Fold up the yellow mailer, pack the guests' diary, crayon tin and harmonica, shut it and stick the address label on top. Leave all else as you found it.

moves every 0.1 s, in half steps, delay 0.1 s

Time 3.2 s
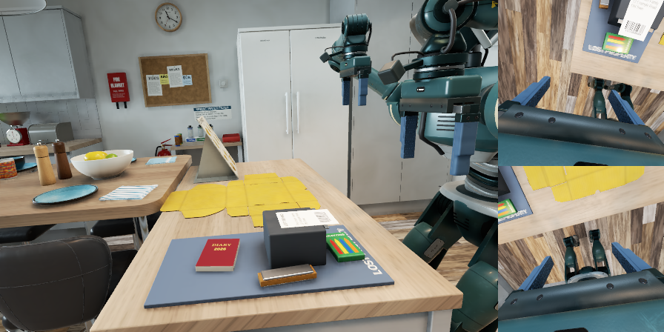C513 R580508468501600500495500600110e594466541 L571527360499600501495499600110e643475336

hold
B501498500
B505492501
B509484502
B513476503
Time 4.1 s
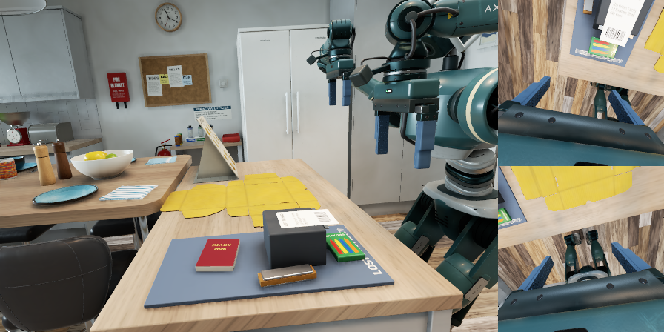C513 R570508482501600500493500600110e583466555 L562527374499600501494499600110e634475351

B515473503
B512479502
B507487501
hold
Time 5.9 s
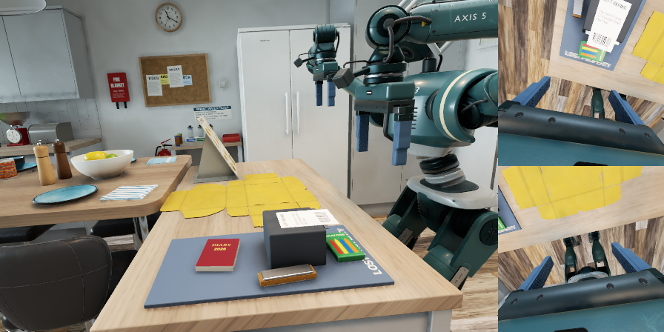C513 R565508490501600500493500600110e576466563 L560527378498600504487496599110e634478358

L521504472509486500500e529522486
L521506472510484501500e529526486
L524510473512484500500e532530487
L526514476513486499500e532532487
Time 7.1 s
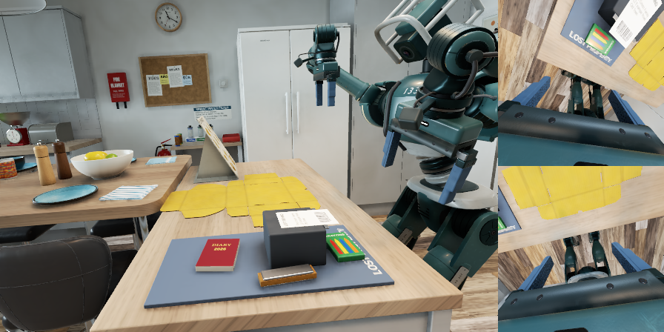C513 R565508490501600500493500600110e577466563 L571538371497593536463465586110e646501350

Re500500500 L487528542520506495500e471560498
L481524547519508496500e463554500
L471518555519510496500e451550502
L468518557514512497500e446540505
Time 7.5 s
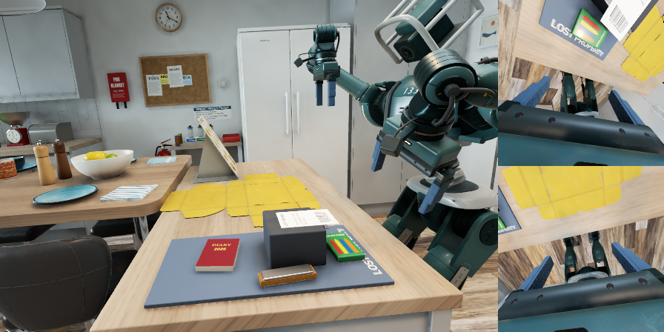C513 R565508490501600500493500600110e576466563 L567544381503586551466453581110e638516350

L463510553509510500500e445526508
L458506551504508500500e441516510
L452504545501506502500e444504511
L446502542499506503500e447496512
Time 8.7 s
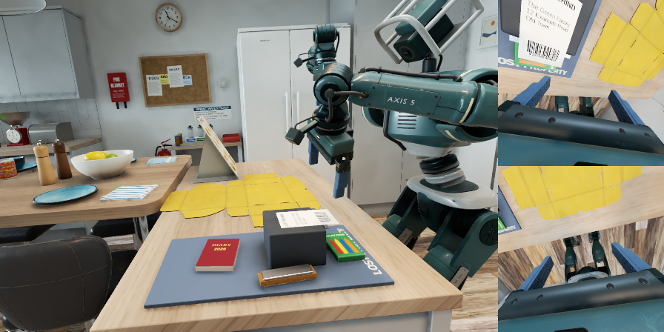C513 R565508490501600500493500600110e577466563 L539543404502592540478461590110e607508358

L471486518481508506500e471454521
L478488517480510505500e472454523
L480488513480510505500e473458525
L483486510481508504500e479456523
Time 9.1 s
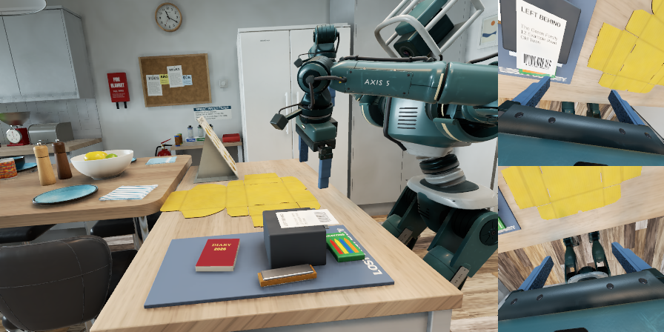C513 R565508490501600500493500600110e577466563 L534540407501596528485472595110e602501362

L488486507481508504500e483454523
L490488503483508503500e487460521
L492488502483508503500e489468518
L493490499487506501500e491472517
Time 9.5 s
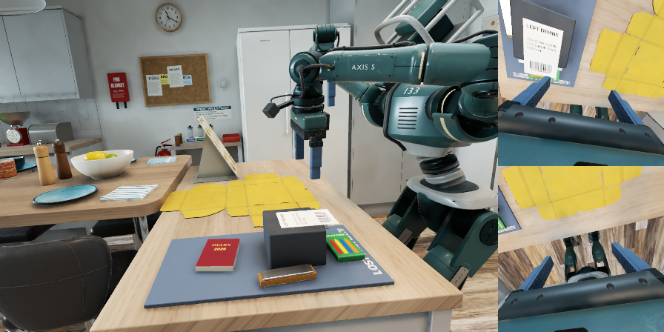C513 R565508490501600500493500600110e577466563 L531537408500599514491486599110e598491368

L495490498489504501500e493478513
L496492497491502500500e497482511
L499496498494502501500e498486508
hold
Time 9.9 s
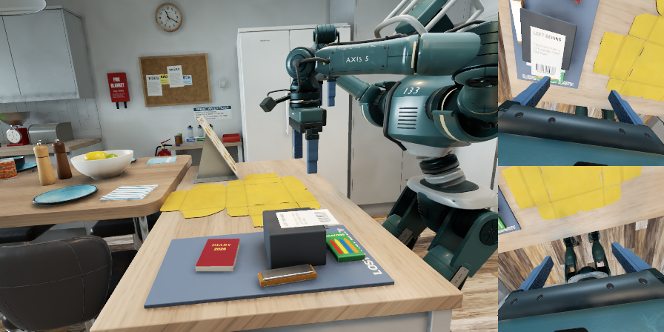C513 R565508490501600500493500600110e577466563 L530536408500600507493493600110e597486370

hold
hold
hold
R503502498499502498500
R507502492495506496500
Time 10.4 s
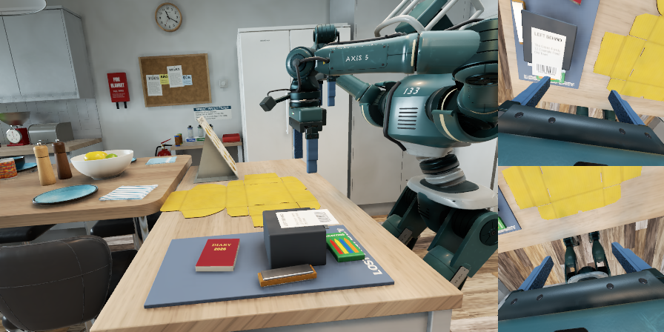C513 R565508490501600500493500600110e577466563 L530536408499600507494493600110e597486370

R514504485491510491500
R520504478488516486500e499502503
R526504472485522481500e500500504
R532500464482528476500e498502505
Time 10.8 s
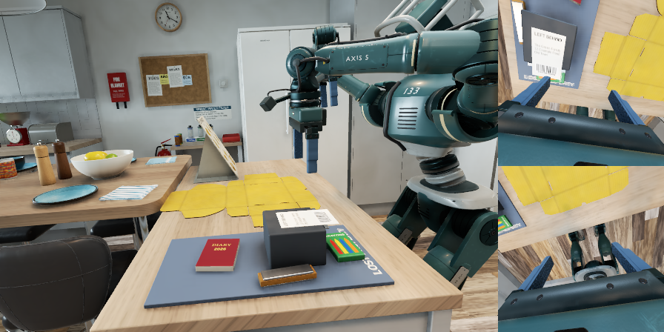C513 R569509486510599491505508600110e576466564 L530536408499600507494493600110e597486370

R538498458479534471500e497506506
R543492453477540463500e498508508
R546484447477544455500e498508508
R546476442479550450500e498508508 L500498500
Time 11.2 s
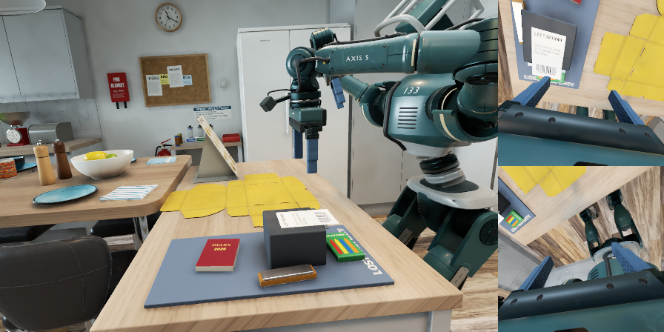C513 R576508478526593474531517593110e576467565 L530536408499600507494493600110e597486370

R544466439479556443500e497510511
R538454437481562433500e498512513
R528442436485566424500e497512511
R516432434488570413500e495512512
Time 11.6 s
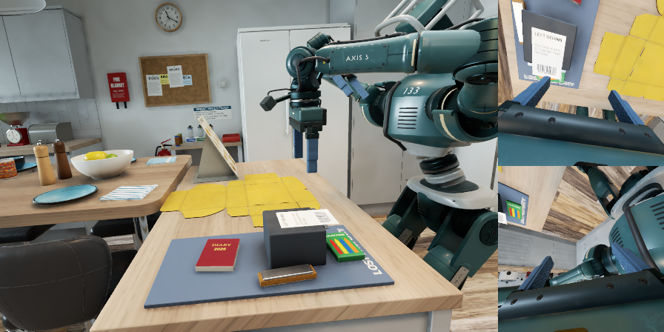C513 R586498463548568444576500565110e575469567 L530536408499600507494493600110e597486370

R499426436492572404500e496514514
R478422441494572396500e496514514
R456422447498572386500e496516514
R433426455500570378500e497516515
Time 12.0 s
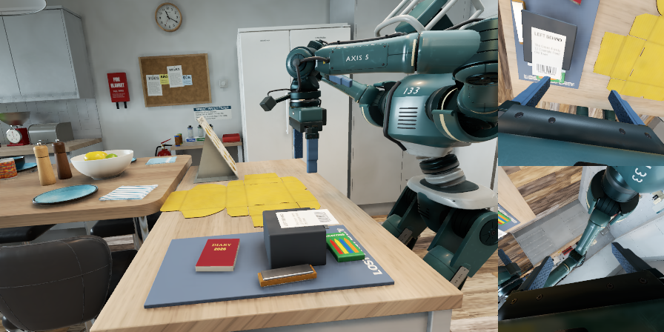C513 R582482450547529416577441523110e575472569 L530536408499600507494493600110e597486370

R412440467501568371500e497516515
R394456479501566367500
R378478491501564362500
R367504504500564358500
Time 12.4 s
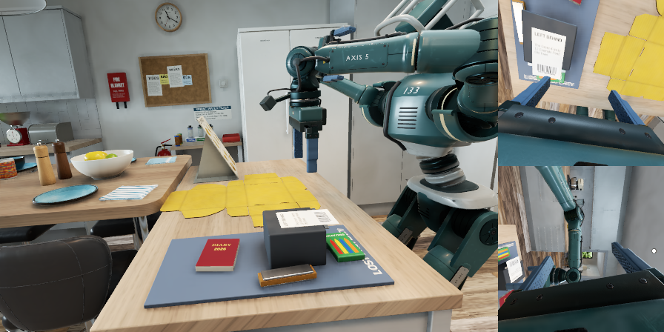C513 R561473445514500401498400500110e574475572 L530536408499600507494493600110e597486370

R359532519498566354500
R359556535495570356500
R368580551493572362500
R387596564496572374500
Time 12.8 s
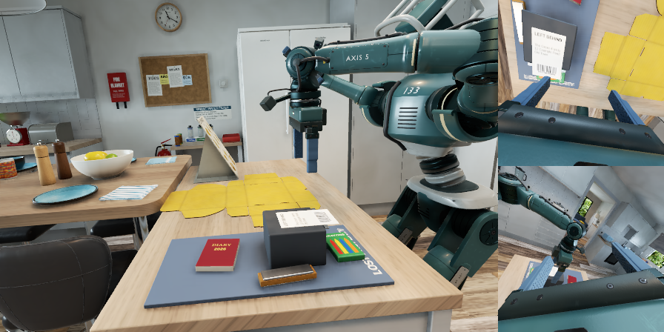C513 R532484451467509406418449524110e574477575 L530536408499600507494493600110e597486370

R410602573499570388500
R435600580503568404500
R456592585510564419500
R473582586515560429500
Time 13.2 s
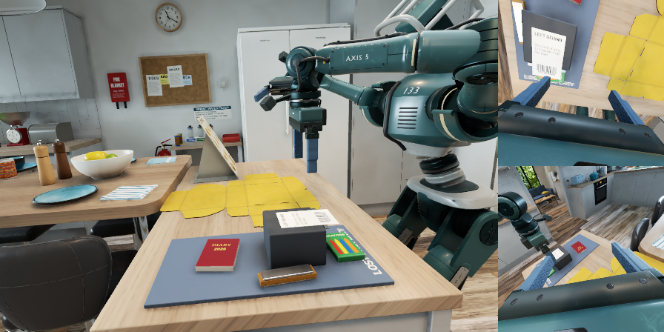C513 R518505468445545430425509565110e574479577 L530536408499600507494493600110e597486370

R489570582519552439500
R505560578521544447500
R517550575524538452500
R526538570524534457500
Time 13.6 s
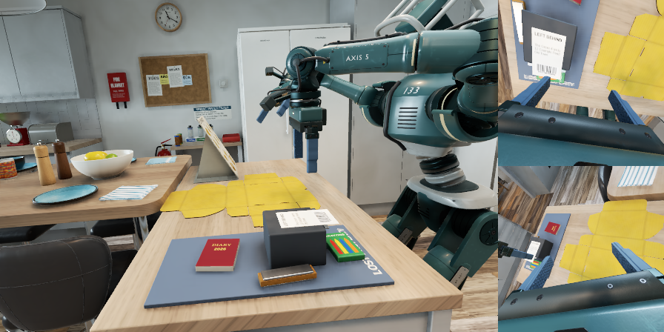C513 R518517484450575457458521588110e576476577 L530536408499600507494493600110e597486370

R531530563521528460500e502496499
R535522558521524463500e502498499
R536516551518520467500e502496499
R536510544517518472500e503492496
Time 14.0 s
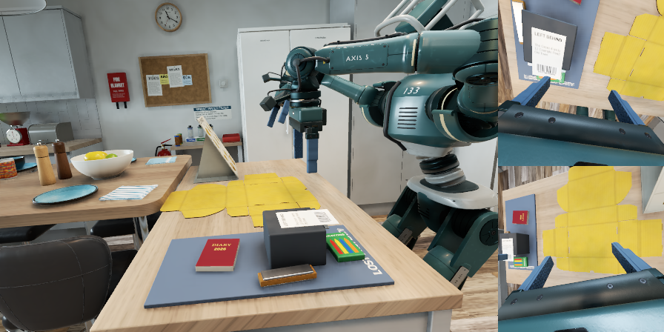C513 R525523497466591477480516597110e577475577 L530536408499600507494493600110e597486370

R532504537516514475500e501494497
R529502532513510479500
R525502525511508482500
R520502519508506486500
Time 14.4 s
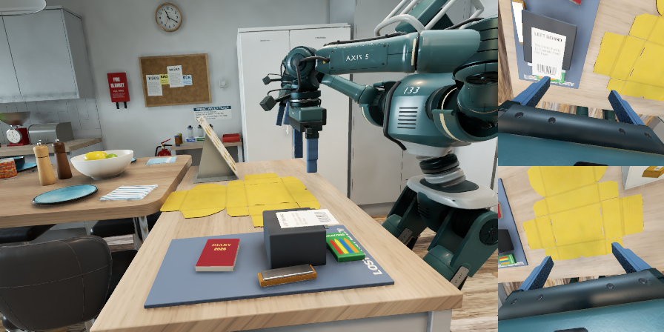C513 R531523504479597489490509599110e577474577 L530536408499600507494493600110e597486370

R514500513505504493500
R506500506503502496500
R502500503
R500500500
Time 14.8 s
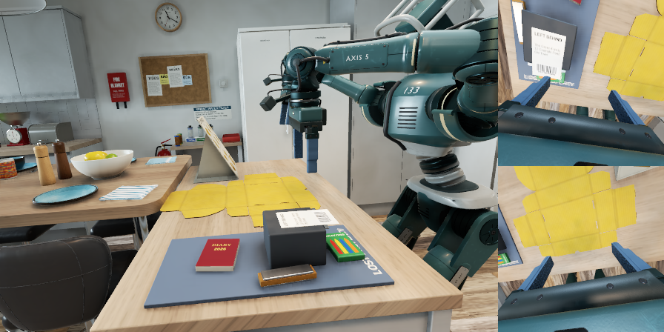C513 R533523505483598492492507599110e577474577 L530536408499600507494493600110e597486370

hold
hold
R462532519500500500460 L466518533499500503460
R426564539500500500460 L433538565499500507460
R401586553502500499460 L415550585498500508460
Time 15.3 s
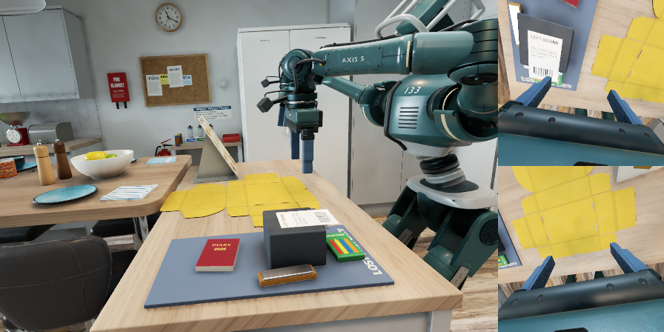C513 R526529509483598492492507599096e575478577 L524539414497600507494493600097e591487375

R403582552500500500464 L415548582499500510463
R410580548501500502500e476544490 L419548580500500509500
R410582548 L421554579500500509500e440528584
R410586548 L424566577500500509500e445534586
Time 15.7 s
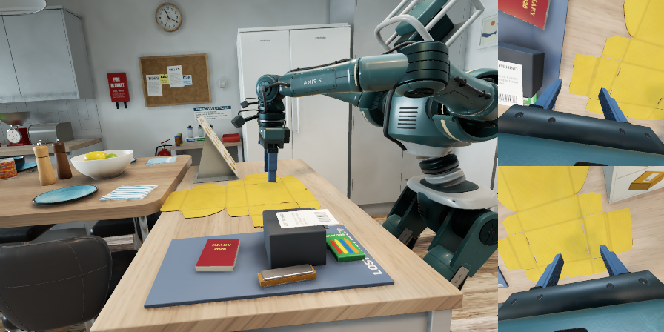C513 R507546519484598492492507599060e570488576 L507549430492599506494493600061e577492391

R414590546 L427574571500500509500
R421592542 L434582562499500507500
R428588538501500502500 L443582557499500507500
R454558524 L465556536
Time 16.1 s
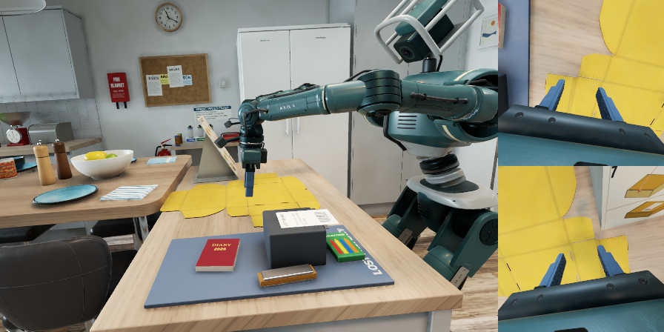C513 R490565528484598492492507599060e564501570 L493565444487599506494493600060e568503410

R482522508 L485522513
R497498499
hold
hold
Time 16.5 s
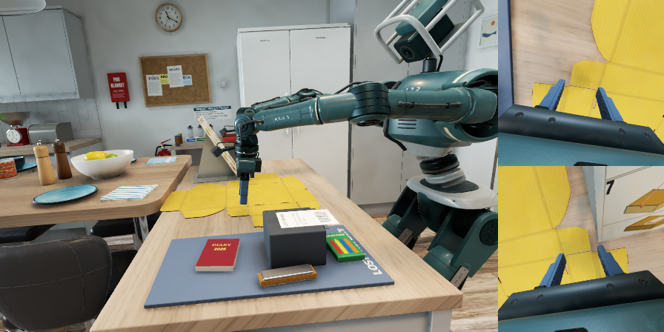C513 R488568529483598492492507599060e563503568 L491568445486599506494493600060e567505413

L500500500
hold
hold
R499498498
hold
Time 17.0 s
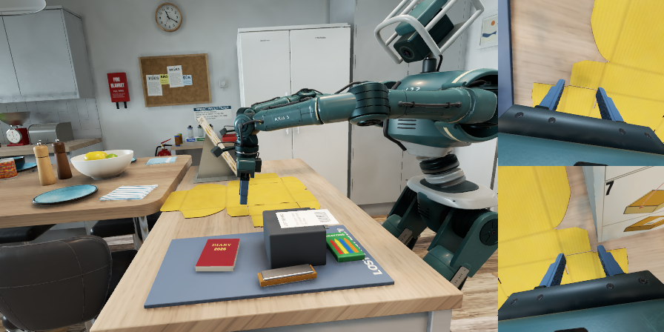C513 R488568529483598492492507599060e563503568 L491568446486599506494493600060e567505413

hold
hold
R502532495 L496526500
R504562491 L490550499501500502500
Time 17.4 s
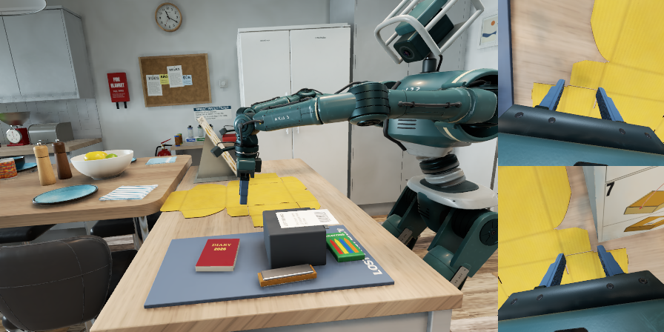C513 R488569528483598492492507599060e563504568 L491569445486599506494493600060e567506413

R502564492e495524491 L493550499
R500540496 L497530499
R502526499 L501520502
R501524502 L500520500
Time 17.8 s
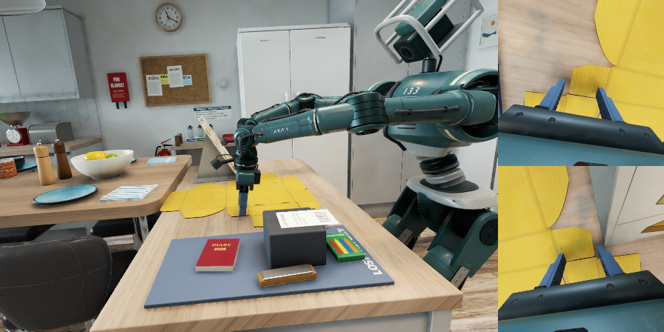C513 R488580527483598492492507599060e562508566 L490577445485599506494493600060e566511414

R498516501
L500506500
hold
hold
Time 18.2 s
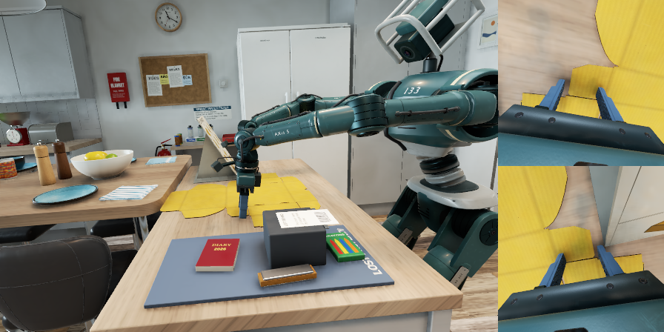C513 R488580527483598492493506600060e562508566 L490578445485599506494493600060e566512414

R499506498 L498504505
R500502496 L495502512
R500502488 L495502519
R502498483 L496500521
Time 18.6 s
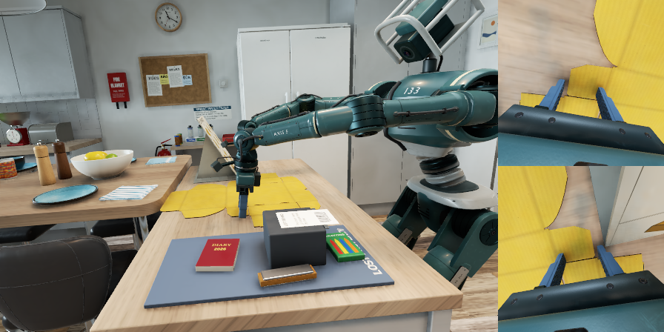C513 R488580527483598493493506600060e562508566 L489578447485599506494494600060e566512417

R501486481 L499486514
R501470486e497494499 L500470512e499476507
R502454478e499474494 L499454519
R502448471 L500448528
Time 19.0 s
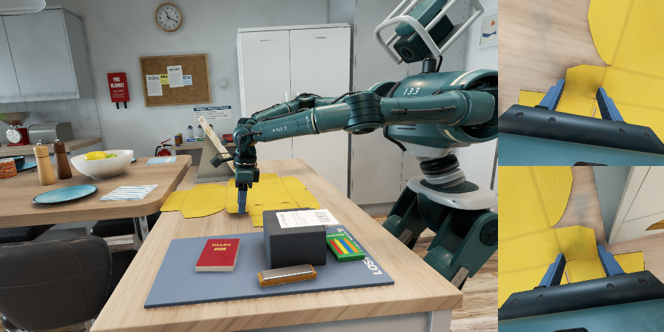C513 R489576525483598493493506600061e562506565 L489573449485599505494494600061e566508418

R502448458496498500500 L499450539
R502458451493498499500 L498458549506502499500
R503466452490496499500 L498466549510502501500
R503472460486498499485 L497472540514502501485
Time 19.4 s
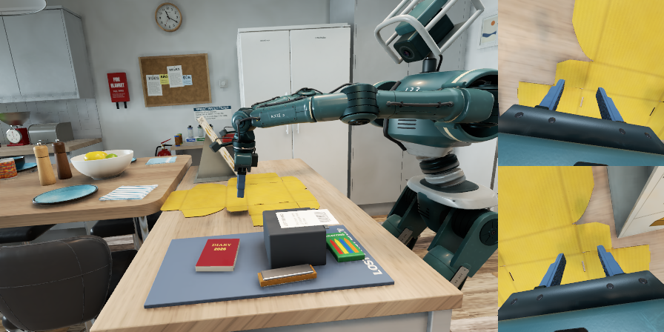C513 R489567517483598490492508599060e561502563 L489565456486599508495491599060e566505423

R503484460483498498500 L498486538517502502500
R503498460481496499475 L496498541519502501471
R502512455477496499500 L496510546523502501500
R504520454474496499500 L497520548526504501500
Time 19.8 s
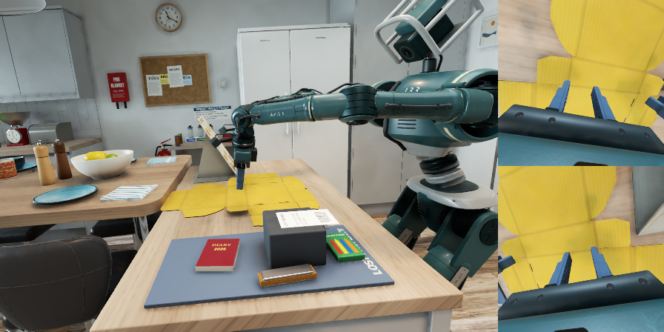C513 R490565507485596476489523597031e561504562 L488563466485596522497477597032e566507425

R503532457474496499500 L499532544526504501500
R501542461477494499500e499536498 L499540539526504501500
R500548472479496500500e500538500 L499544531522502502500
R502544483484498500500e498536501 L499544519516502500500
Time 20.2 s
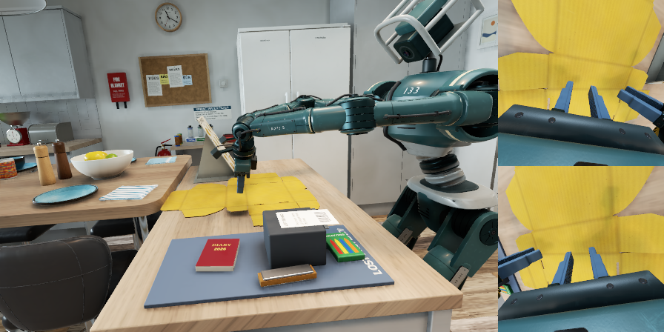C513 R490573499487590459487539591031e560512562 L488571474484591539499460592030e565514424

R501528493490498499500e504522503 L500528509
hold
L500500500501500502500
hold
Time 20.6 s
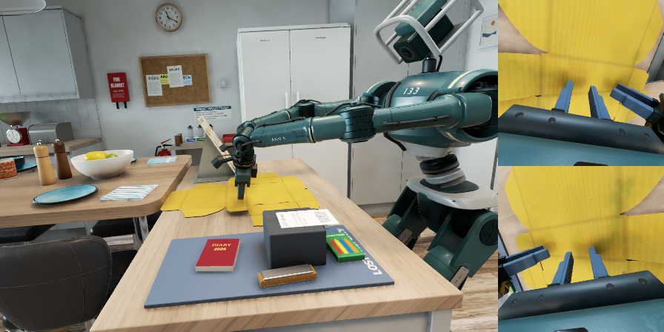C513 R490576498488588455486543589031e561515562 L488574475485589543500457590030e566517424

hold
hold
hold
L530486497484500493540
L563476494471498484540
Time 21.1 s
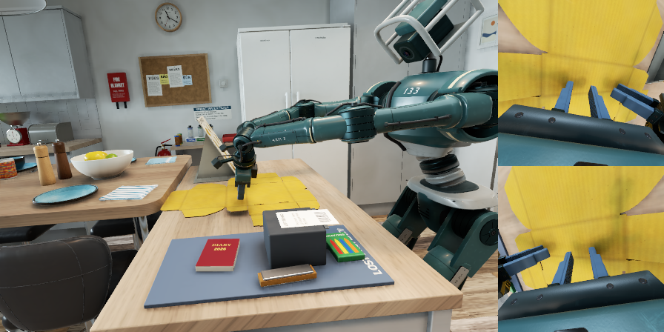C513 R490576498488589455486543589031e561515562 L488574475485589542500457590030e566516423

L584480499459498480540e502438492
R499500503503502501505 L590496505453496478540
R488494511517506497500 L589514512454498484500
R477484520534508495497 L586528514461500492500
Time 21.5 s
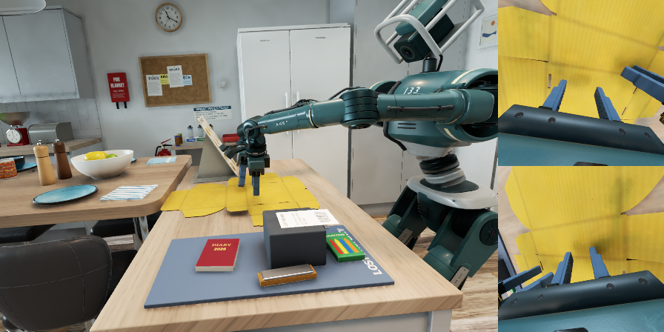C513 R490576499487589457487542590036e560513560 L505572476497599514494485599062e566505424

R474476526540508494500 L557534507476500498500
R477478533539506496497 L524534502
R482480542533504498497 L503534501
R486484545528502500497 L501530502
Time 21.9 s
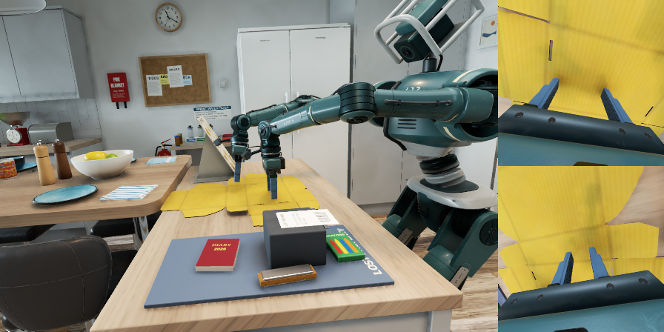C513 R485572505489598483493516598030e558509547 L515579477499600500493500600080e566506426

R485488547524502502497 L500526500
R486494545520500503497
R490498531512500500497
R493500513504500500497
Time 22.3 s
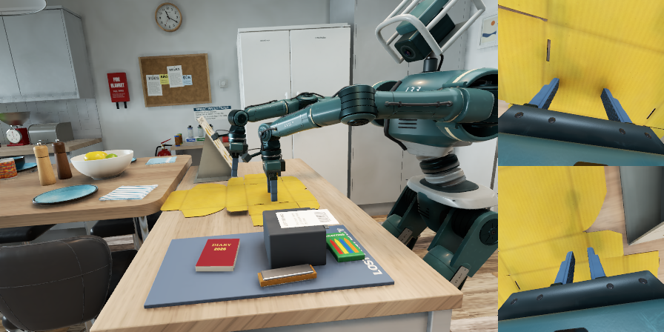C513 R483569514487599498493501600024e558507545 L515579477499600501494499600080e566506425

R497502502502500499497
R497504499500500500497
R497504499499500498497
R497502499499500498497
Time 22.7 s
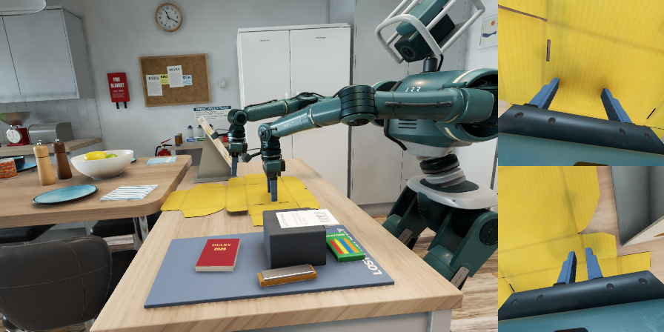C513 R483569515487599499493500600018e558507544 L515579477499600501494499600080e566506425

R497502499500500500497
R497502499500500500497
R497504502500500500497
R497504499500500500497
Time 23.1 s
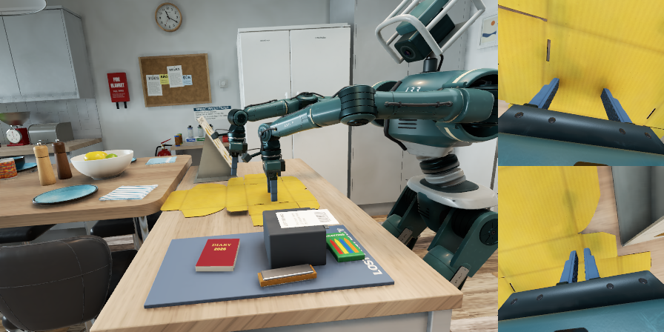C513 R483569515488599499493500600012e558507544 L515579477499600501494499600080e566506425

R497504499500500500497
R496502500
R497502502499500498497
hold
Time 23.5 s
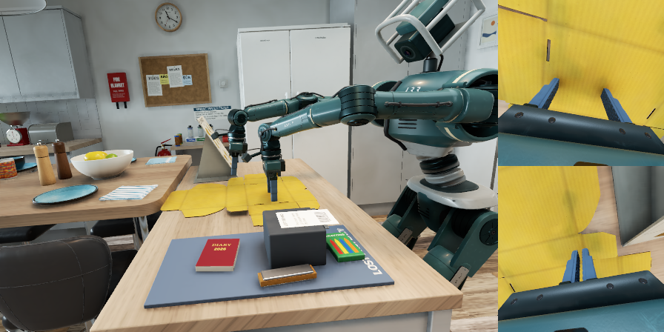C513 R483569515487599499493500600003e558507545 L515579477499600501494499600080e566506425

hold
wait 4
R496506500
R494508501
R494508501
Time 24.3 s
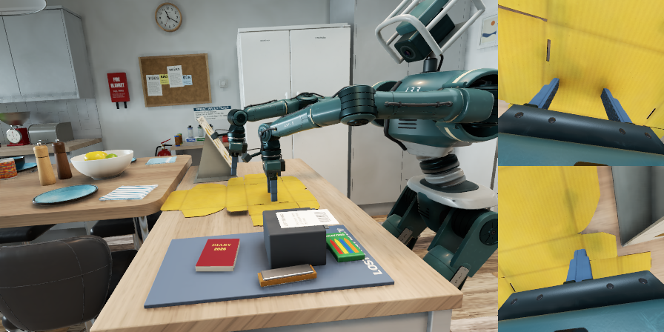C513 R482570515488599499493500600000e558508544 L515579477499600501494499600080e566506425

hold
hold
R502504512498500501540 L492490491498500501497e501486497
R510506526497500502540 L480462477499500503500e504470486
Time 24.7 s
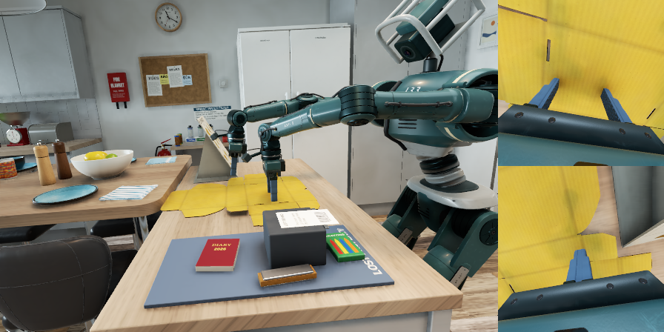C513 R483570515488599499493501600002e558508545 L515578477499600500494500600080e566505425

R516504537495500503540 L458454455502500508500
R519500533496500505540e510480563 L445468435504500511497
R518500531496500505540 L436484423504500511500
R516504532495500503500 L434490423505502513497
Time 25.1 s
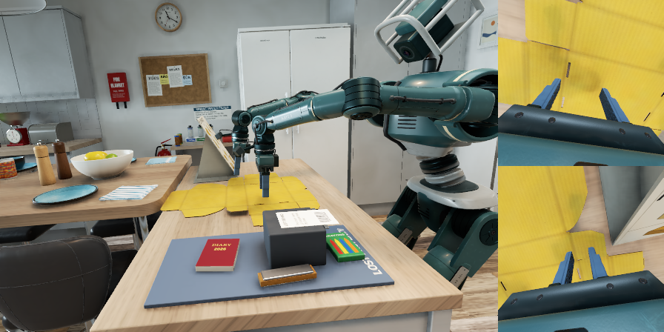C513 R486571523485599496493503600038e560504559 L504571465493600502494497600074e566502419

R517504534494498501500 L435490424505502513500
R515506531495498503500 L438492427504500511497
R511520519 L449506437503500510500
R504534507 L461522455502500508497
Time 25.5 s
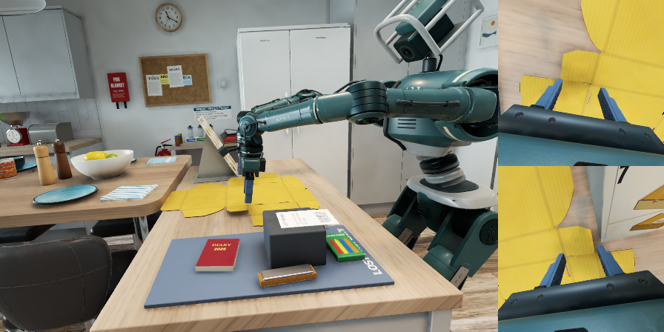C513 R489572529483598492492507599060e563504569 L492570450484599506495494600068e567505414

R499542498 L480538477
R498538497 L493542495499500503497
R501526490 L499530514
R502506483 L499508526
